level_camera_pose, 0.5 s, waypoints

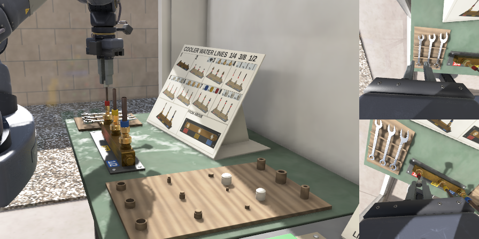R -215 176 1112, 0 100 0, 80 0 -61, 15. L -263 182 1326, 0 100 0, 34 0 -94, 24. Base. Camera 1131, 0 26 97, 100 -1 0
R446544528500600500580500439015 L434546581500600500534500406024 B500500500

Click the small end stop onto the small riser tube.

R446544528500600500580500440010 L434546582499600500534500406024
